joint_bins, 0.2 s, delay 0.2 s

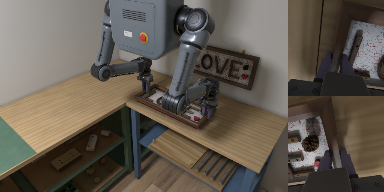R joints -31 0 -2 116 11 -85 -9, 249 -246 49, 0 0 -100, -1 -100 0, 24. L joints -30 2 -5 116 9 -85 -4, 254 234 50, 0 0 -100, -1 -100 0, 24. Torso joints 645. Base. Camera -830 -703 869, 64 57 -52, 65 -76 -2

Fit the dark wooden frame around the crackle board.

128 127 129 126 128 129 128 0 129 128 128 126 128 130 128 1 128 128 128 128
